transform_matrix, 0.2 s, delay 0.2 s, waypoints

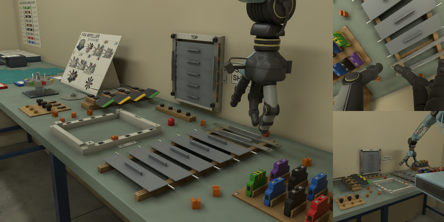R 801 -205 959, 0 1 -100, 39 92 1, 30, tips 0 -27 176, 30 125 157, 0 25 178, -30 122 159. Camera 214 -790 1225, 46 84 -29, 88 -48 0
matrix: -0.922 0.387 -0.004 0.801 0.387 0.922 0.008 -0.205 0.007 0.006 -1.000 0.959; gripper: 0.030; thumb: 0.000 -0.027 0.176; index: 0.030 0.125 0.157; middle: 0.000 0.025 0.178; ring: -0.030 0.122 0.159

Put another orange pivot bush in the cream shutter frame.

matrix: -0.878 0.478 0.004 0.879 0.478 0.878 0.003 -0.276 -0.002 0.005 -1.000 0.946; gripper: 0.029; middle: 0.000 0.026 0.178; ring: -0.030 0.126 0.156
